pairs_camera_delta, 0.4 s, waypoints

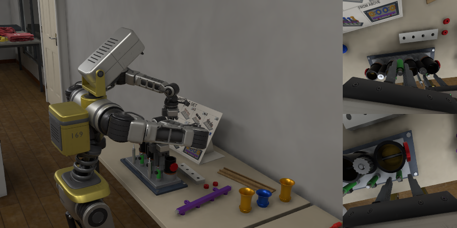R -58 240 1815, -2 95 32, 48 29 -83, 42. L -3 81 1955, -2 95 32, 17 32 -93, 17. Base. Camera 931, 2 -95 -33

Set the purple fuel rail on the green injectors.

R: position x=+43 y=-9 z=-56 rotation rx=-4.7 ry=-4.5 rz=+0.0 | L: position x=+0 y=+0 z=+0 grip=-17 | base forward=+0 left=+0 turn_left=+0.0
